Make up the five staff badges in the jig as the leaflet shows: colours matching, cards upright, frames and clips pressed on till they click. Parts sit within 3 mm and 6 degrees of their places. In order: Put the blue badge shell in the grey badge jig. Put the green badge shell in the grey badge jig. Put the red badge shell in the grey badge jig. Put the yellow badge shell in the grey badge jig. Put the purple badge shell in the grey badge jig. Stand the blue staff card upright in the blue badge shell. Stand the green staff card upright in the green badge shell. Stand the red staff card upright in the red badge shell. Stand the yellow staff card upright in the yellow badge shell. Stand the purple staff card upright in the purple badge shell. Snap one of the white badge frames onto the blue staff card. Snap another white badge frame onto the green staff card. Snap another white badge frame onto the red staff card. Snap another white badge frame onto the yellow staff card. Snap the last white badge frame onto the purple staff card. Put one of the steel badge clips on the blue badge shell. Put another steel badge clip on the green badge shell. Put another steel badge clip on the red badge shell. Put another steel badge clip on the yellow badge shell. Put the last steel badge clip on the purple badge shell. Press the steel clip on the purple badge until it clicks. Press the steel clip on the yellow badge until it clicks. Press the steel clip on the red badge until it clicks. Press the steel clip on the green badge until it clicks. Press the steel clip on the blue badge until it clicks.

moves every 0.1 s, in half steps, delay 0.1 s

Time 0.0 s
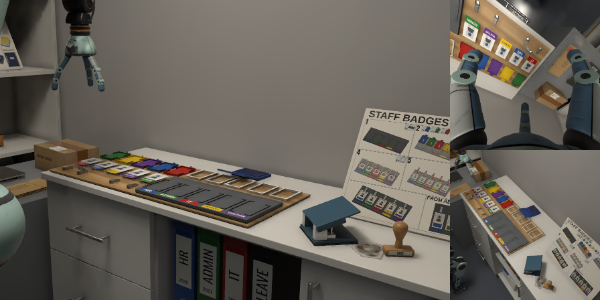C513 R391546659499600500417499555142t500418647i571541647m429541647e367454581

hold
B501498499
B504493498
B509486497
B513480495
B516474493
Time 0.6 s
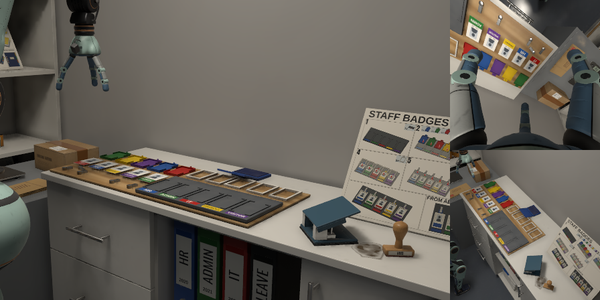C513 R400546659499600500417500556142t500418647i571541647m429541647e374454581

B518470491
B520468491
B521467491
B521467491
B519469492
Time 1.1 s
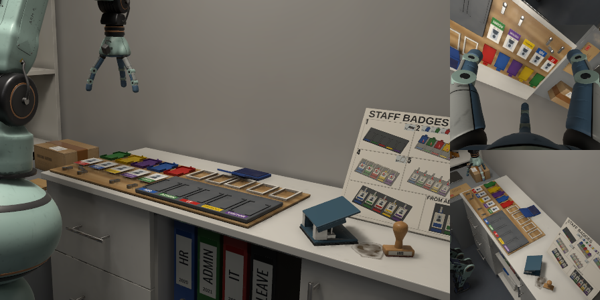C513 R422546657499600500419499559142t500418647i571541647m429541647e395454579

B516472493
B513478494
B510484495
B506491497
hold
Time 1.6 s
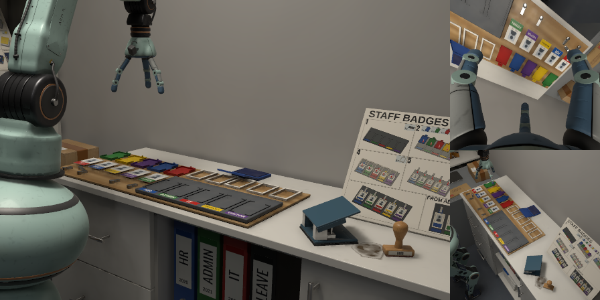C513 R438546655499600500421499561142t500418647i571541647m429541647e409454578

hold
R499512504499496502500t500502500i498499500m502499500 B500500500
R506526508499494504500t500512500i490494500m510494500
R512538513498492506500i490494500m510494500
R512544515498488506500t500510499i491495499m509495499
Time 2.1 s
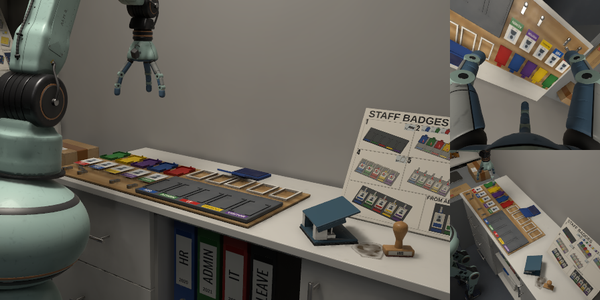C513 R438551656496600499418498557127t500428647i562536647m438536647e411456582

R510546514496486505500t500507499i491495499m509495499
R510548514496488505500t500506500i490495500m510495500
R509548516498488506500t500505500i489494500m511494500
R509546516498488506500t500506500i489494500m511494500
R512548515496488505500t500507500i490494500m510494500
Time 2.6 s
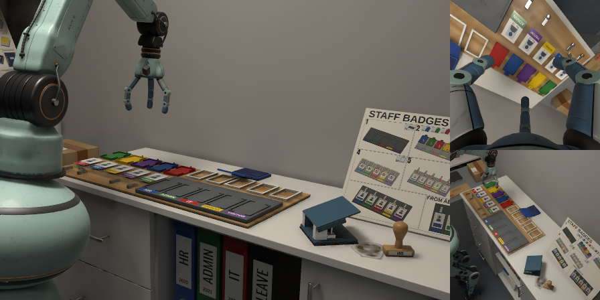C513 R441564660491600495412495547099t500438646i548528647m452528647e416462592

R512548515496488505500t500508500i490494500m510494500
R511548517496488505500t500509500i491494500m509494500
R509548516496488505500t500509500i496497500m504497500
R510546514496488505500t500509500i496498500m504498500
R510546514496488505500t500507500i499500500m501500500
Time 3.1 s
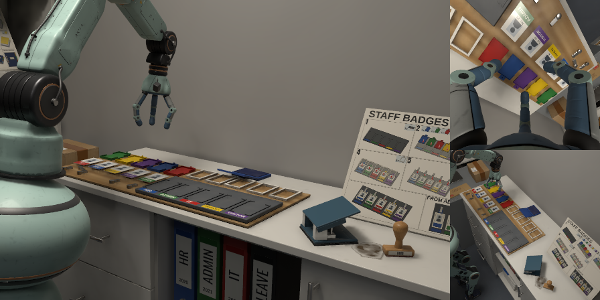C513 R444577664487599489407492537074t500451646i537521647m463521647e421471602

R509548516496488505500t500511499i483490496m517490496
R509548516496486505500t500504500i499499500m501499500
R512548515496486505500t500513498i486492496m514492496
R512548515496488505500t500500501i507504502m493504502
R509548516494490504500
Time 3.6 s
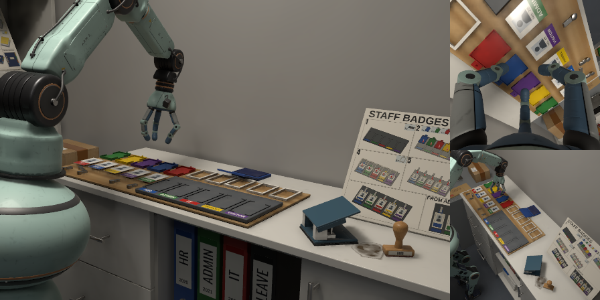C513 R447590668484597483404488525049t500464646i527515645m473515645e426483612

R509546516494488504500t500495501i509505502m491505502
R510544514497488503500
R509542512497490503500
R507534511497492503500
R506528508497494501500
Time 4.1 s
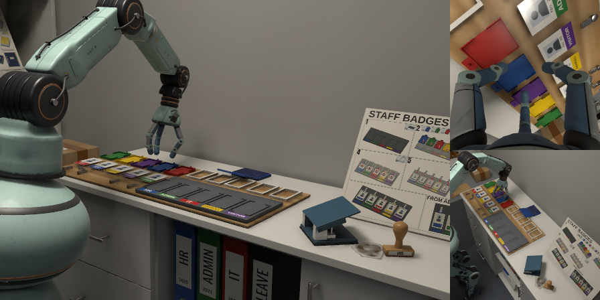C513 R449602672482596477402485516065t500459647i535520647m465520647e430495619

R502520505497496501500
R499514502
R500508500
hold
R500502500
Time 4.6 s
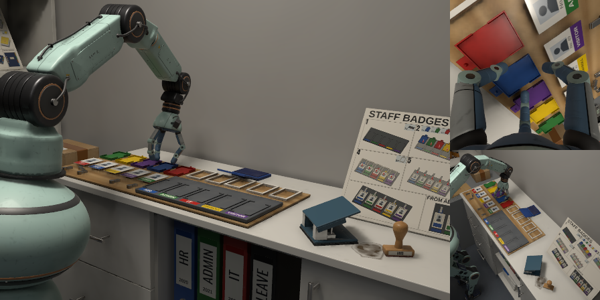C513 R449605672482595476402485515065t500459647i535520647m465520647e430498621

hold
R500500500
hold
R500500500
R494508500502500501500
R488518498
R490520499
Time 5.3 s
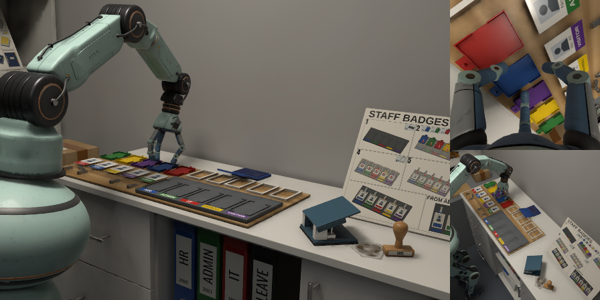C513 R448607672481595476402485514065t500459647i535520647m465520647e430499621

R496516501
R500510500
R500506500
R500504500
hold
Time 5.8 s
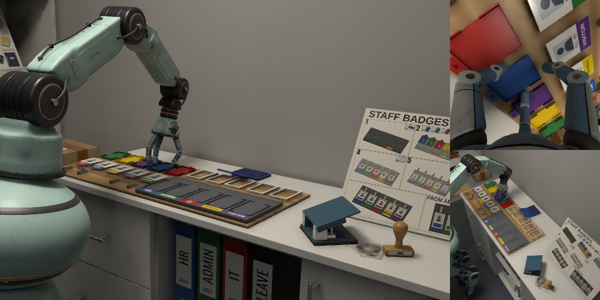C513 R448610672481595476402485514065t500459647i535520647m465520647e430500622

hold
Rt500506500i495497500m505497500
Rt500502500i497499500m502499500
Rt500505499i493496498m507496498
Rt500509498i489494497m511493497
hold
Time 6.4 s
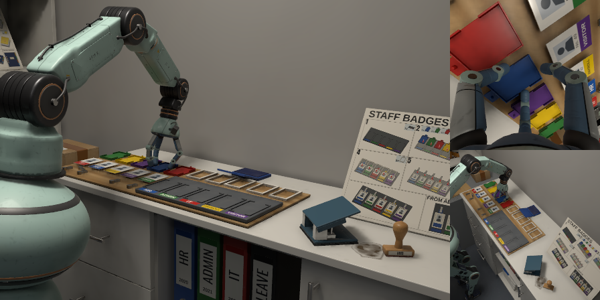C513 R448610672481595477402485514055t500464646i530518646m469518646e430500622

hold
hold
Rm507493498
hold
hold
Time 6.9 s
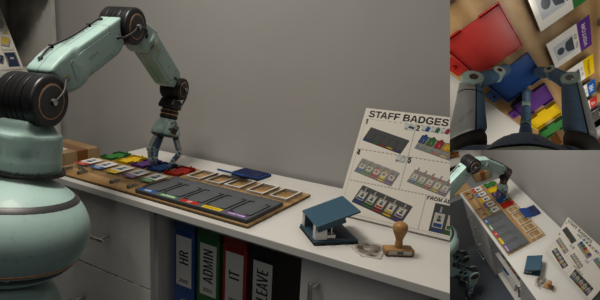C513 R448610672482595476402485514047t500465646i522513644m472520646e430500622

R500498500
R500496500
R500490500
R500484500
R500474500
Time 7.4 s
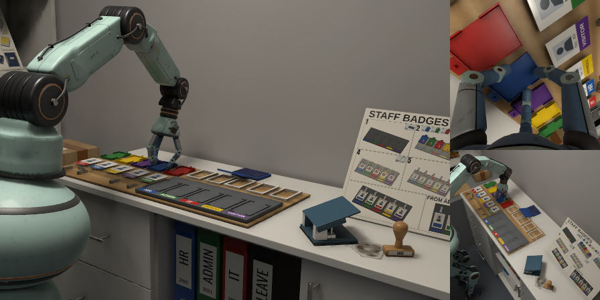C513 R448608672482595477402485514047t500465646i522513644m473520646e430499621

R499464496
R503460473
R506460447
R509468420500502500500
R510482404
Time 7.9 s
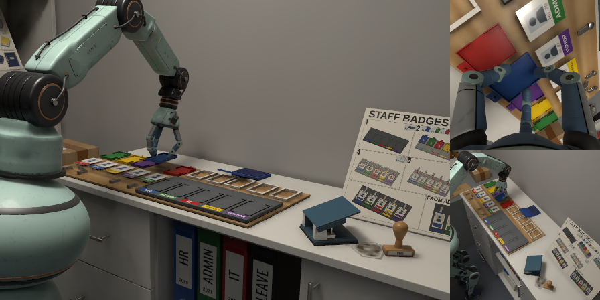C513 R448599664482596477402485515047t500465646i522513644m473520646e429486613

R512492400498502499500
R511498396
R511500396498502499500
R511500396
R511506402498502499500
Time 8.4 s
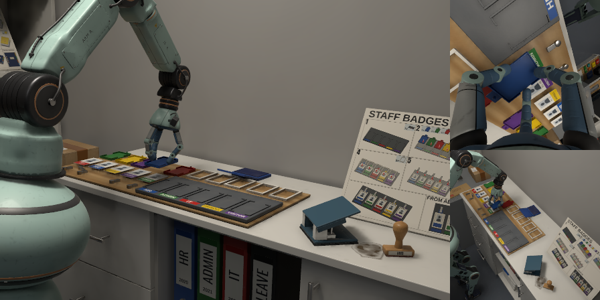C513 R451597636482596477403485517047t500465646i522513644m473520646e430473599

R512512407
R509522425
R507530445499500497500
R502528471
R501518490
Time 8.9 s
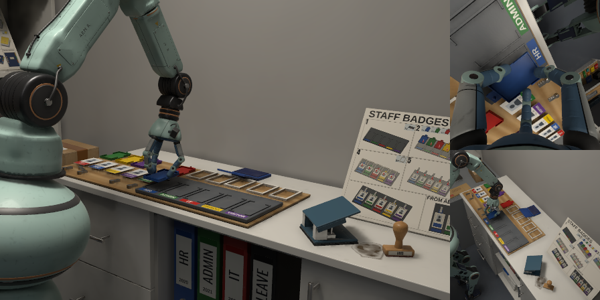C513 R453603616482596477403486518047t500465646i522513644m473520646e433470594

R502508501
hold
R499502502
hold
hold
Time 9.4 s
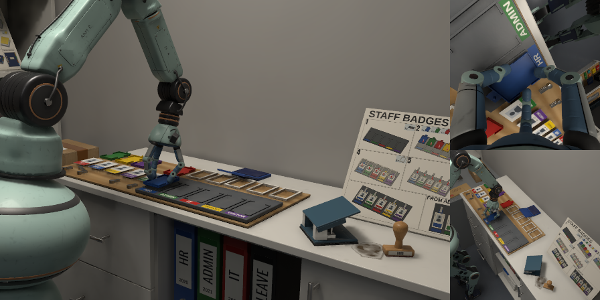C513 R453605615483596477403487518047t500465646i522513644m473520646e434471595

hold
hold
R502502501505504504500
R505504504509508505500
R505506504508506503500
R502506501
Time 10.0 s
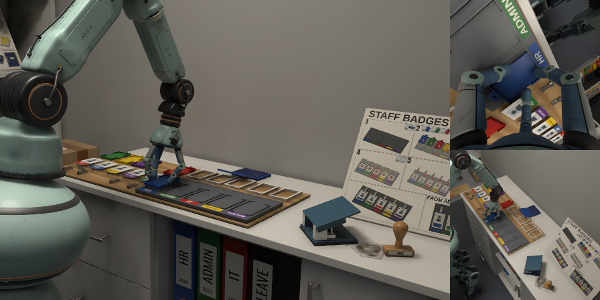C513 R454605616480596482404484521047t500465646i522513644m473520646e435472594

R501504496
R500502494498500499500
R499504497494500498500
R499506502488500498500
R499504504491502497500
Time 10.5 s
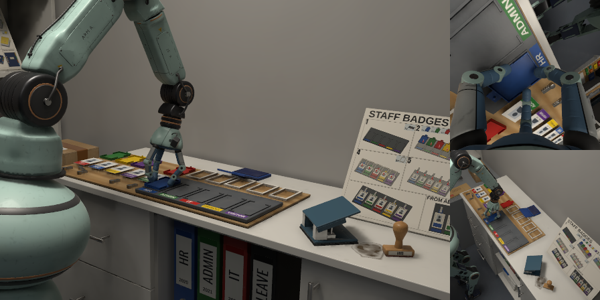C513 R454606616481595478403485522047t500466646i522513644m472521646e436473595

R499502502494500498500
R500502500496500499500
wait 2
R500502500m506493498
Rt500503499i503502501m503495499
Rt500498500i509505502m497498500
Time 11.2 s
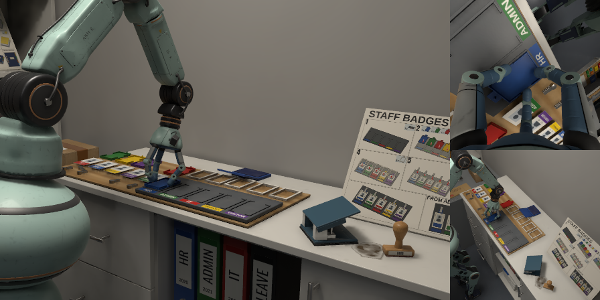C513 R454606616482595475403487523047t500465646i522513644m473521646e435473596

Rt500494501i513507503m493500501
Rt500493501m491501501
Rm490501501
Rt500495500m490501501
Rt500499500m489501501
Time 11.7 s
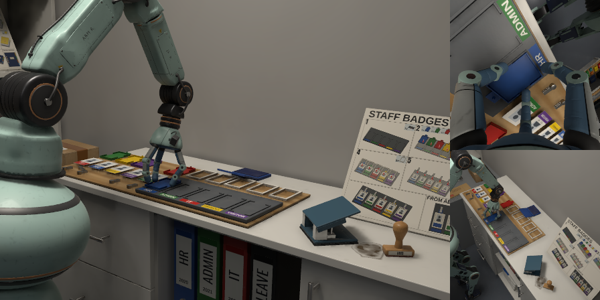C513 R454606616482595475403487522062t500458647i535520647m470520646e435473596

Rm489502502
Rt500501500m488502502
R500500500m488502502
Rm488503502
R498498499m488503502
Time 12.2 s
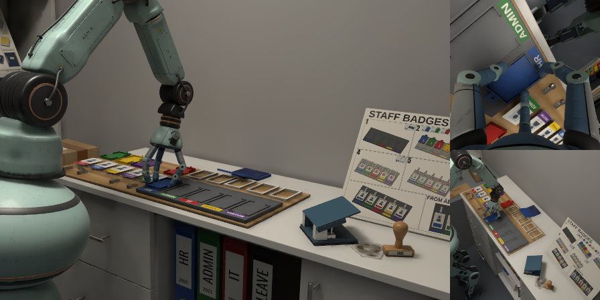C513 R454606616482595475403487522064t500459647i535520647m466519646e435473596

R498494499
R497488501m490504501
R497476501m493504500
R497466503m504500499
R488466523m508499499
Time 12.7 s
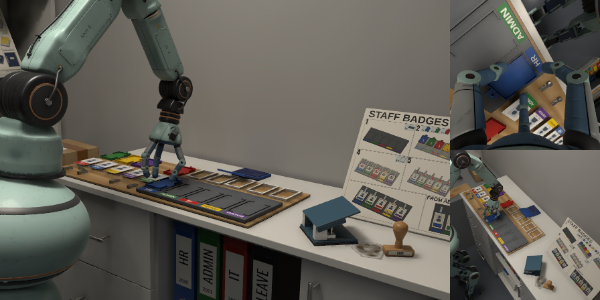C513 R454601616482595475403487523071t500459647i535520647m456522647e433470594

R473472548502498501500
R458484570m505499500
R451496587502498501500
R447500592502498501500
R447500592504498499500
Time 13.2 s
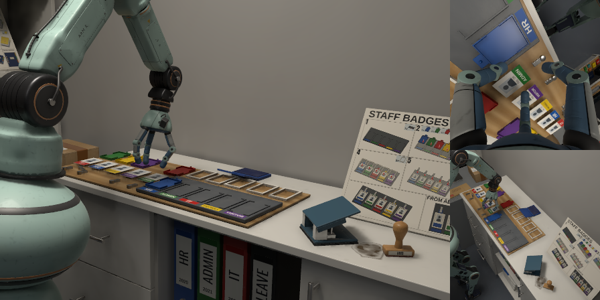C513 R441597638483595476403487520066t500459647i535520647m464521647e426472600

R446500593504498499500
R447500592
R447502592504498501500
R446500593504496501500
R447500592504498499500
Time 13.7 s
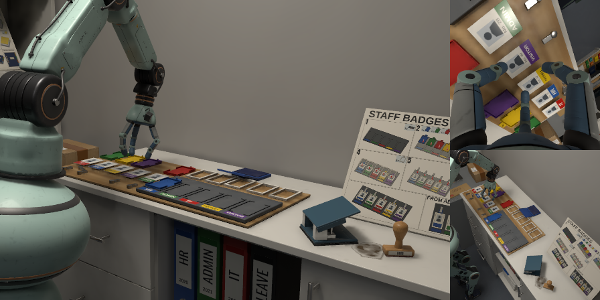C513 R428597661483596477402487518066t500459647i535520647m464521647e419480612

R447500592504498499500
R447500592
R447500592504498501500
R444502593504498499500
R447502592504498499500
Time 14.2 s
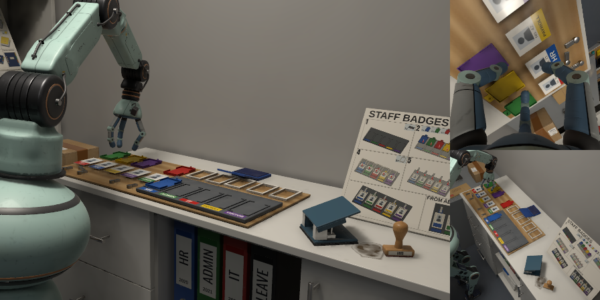C513 R413597686484597479402487515066t500459647i535520647m464521647e411493625

R448510588
R453518581504498501500
R462528567
R471534551
R484528528503500499500
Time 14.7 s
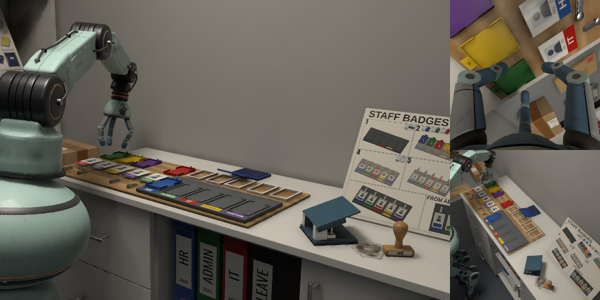C513 R401604707485597480402487513066t500459647i535520647m464521647e404516636

R497518509
R502508501502500501500
hold
hold
hold
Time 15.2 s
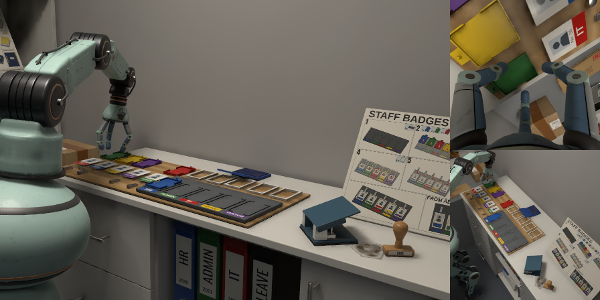C513 R401605707485597481402487513066t500459647i535520647m464521647e404518636

R501514498
R501524498
R501524498
R502516501498500499500
R500512500
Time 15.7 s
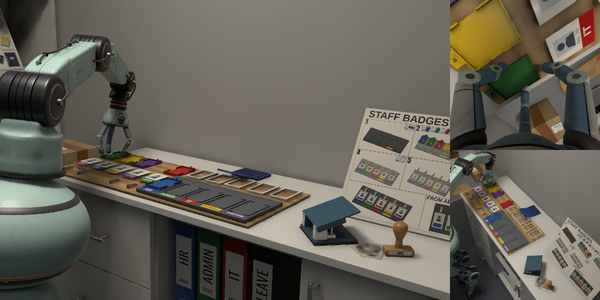C513 R401609707485597481402487513066t500459647i535520647m464521647e404521637

R500508500
hold
hold
Rt500511500i495497500m509494500
hold
Rt500505500i495497500m504497500
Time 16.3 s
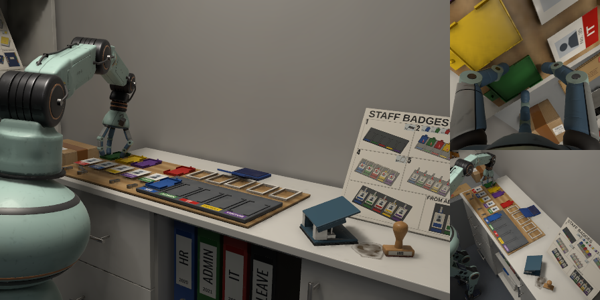C513 R401610707485597481402487513055t500466647i531518647m469519647e404522637

Rt500501500i495497500
Rt500503499i498499499m503497499
Rt500506498i495497498m507494498
Rt500510497i491495496m512492496
Ri492496497
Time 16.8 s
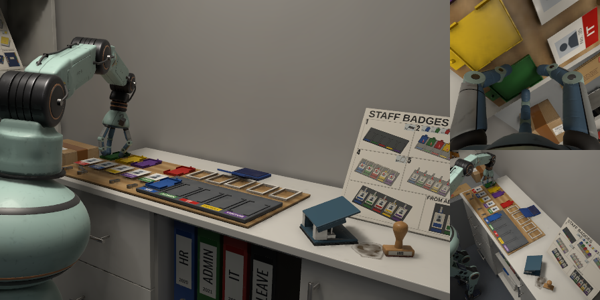C513 R401610707485597481402488513049t500467647i525514645m470520647e404522637

hold
Ri498499500
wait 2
R500500500
R500496500
R500490500
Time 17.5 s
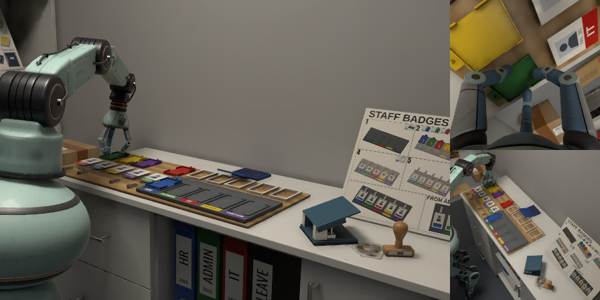C513 R401610707485597481402488513044t500468646i520512644m472522647e404522637

R500484500
R500474500
R501466496
R514460477
R530458456
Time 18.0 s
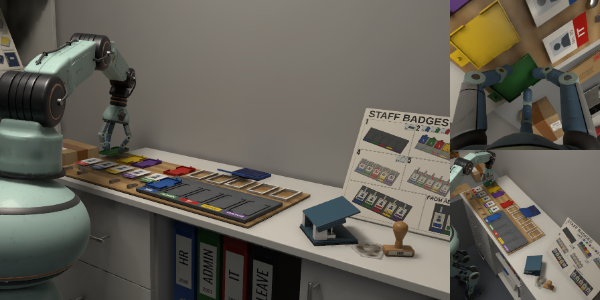C513 R402604706485597481402487513044t500468646i520512644m472522647e405514635

R544466435
R553478421
R557490416
R557496416498502499500
R555500415
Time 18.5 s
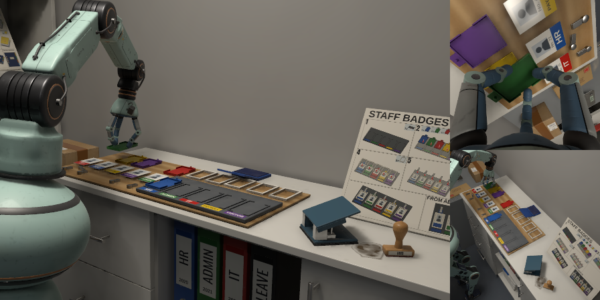C513 R415597687485597481402487514044t500468646i520512644m472522647e413491623

R558500414
R558500414
R557500416
R554498417498502499500
R557498416
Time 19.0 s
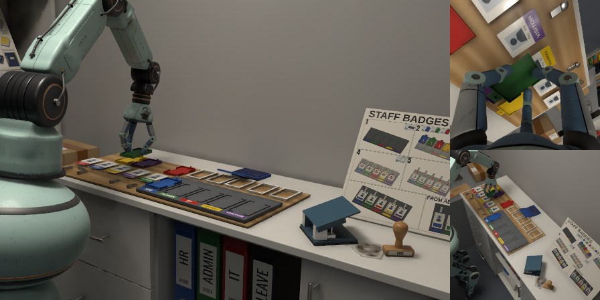C513 R432597661485597481402487515044t500468646i520512644m472522647e420479611

R557500416
R558500414
R555500415498502499500
R558500414
R558500414
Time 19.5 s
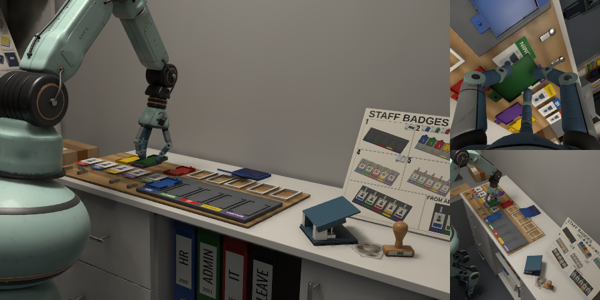C513 R446597639484597481402487517044t500468646i520512644m472522647e427471599

R557500416499500497500
R556500418
R554500417
R554504419498502499500
R550510424
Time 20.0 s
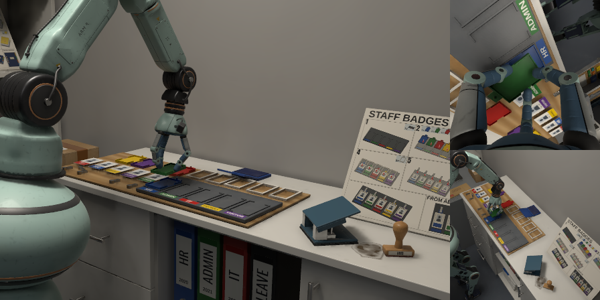C513 R461597616485597481402488517044t500468646i520512644m472522647e434468589

R540522440
R531530454
R517526476
R504518495499500497500
R500510500
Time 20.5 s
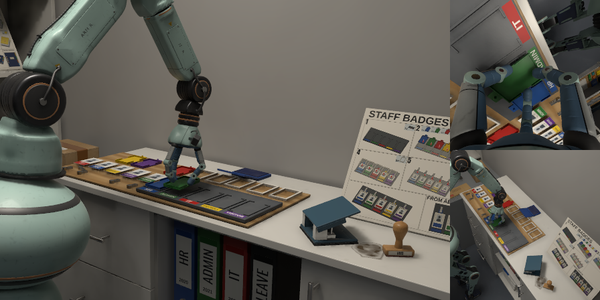C513 R470603604485597481402488518044t500468646i520512644m472522647e440471587

hold
hold
hold
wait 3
R504502508504506506500
R504504512509510510500
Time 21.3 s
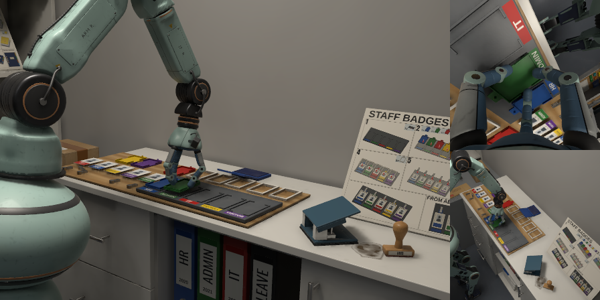C513 R470604605484597482403487520044t500468646i520512644m472522647e441471587

R504506508
R501506503503502503500
R500506500
R501504498
R499504496
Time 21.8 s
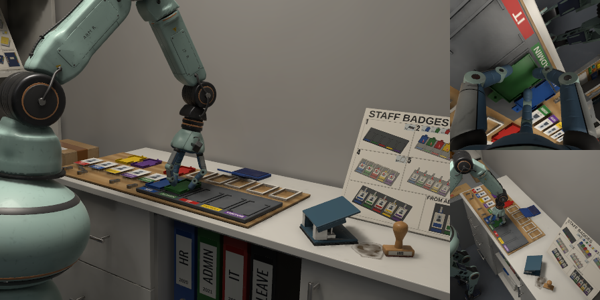C513 R470606605480597486404483522044t500468646i520512644m472522647e443473587

R500502494498500499500
R499502497494500498500
R499504502489500496500
R499504504491500497500
R499502504494500498500
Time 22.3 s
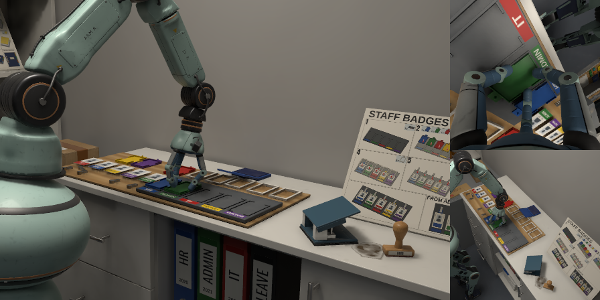C513 R470607605482596480404487523044t500468646i520512644m472523647e443474589

R500502500496500499500
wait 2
Ri501500500m509491497
R500500500t500504499i504502501m505493498
Rt500497500i511506503m498497500
Rt500492500i514508503m494500500
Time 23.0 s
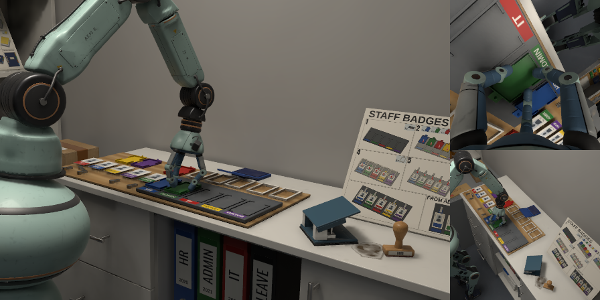C513 R470607605482596479404488523047t500467646i524513645m473522646e443474590

Rt500491500i512507502m493500500
Rt500492500m492500500
Rt500497500m491499500
Rm491499501
Rm492500501
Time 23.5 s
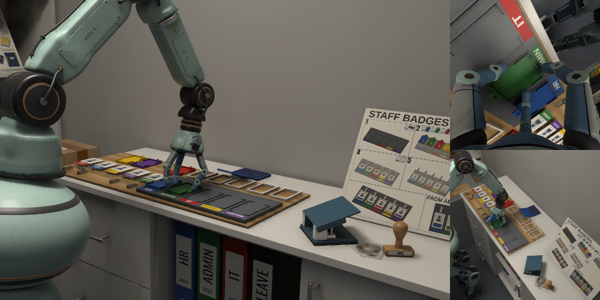C513 R470606605482596479403487523064t500458646i535520647m467520646e443474589

Rt500501500m492500501
R500500500m492501501
hold
R498498499
R498494499m494502501
R498486499
